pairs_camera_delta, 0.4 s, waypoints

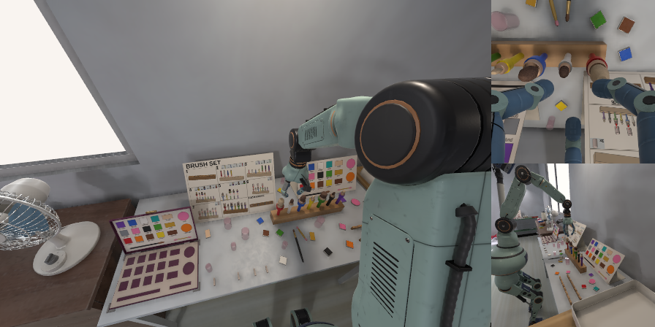R 189 111 681, 4 74 67, -95 -19 26, 45, tips 0 -31 146, 26 15 147, -27 16 147. Base. Camera 730, 0 -75 -67

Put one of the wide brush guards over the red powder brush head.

position x=-141 y=+39 z=+3 rotation rx=+0.1 ry=-0.7 rz=+0.7 grip=+1 thumb thumb_x=+0 thumb_y=+0 thumb_z=+0 index index_x=+0 index_y=+0 index_z=+0 middle middle_x=+0 middle_y=+0 middle_z=+0
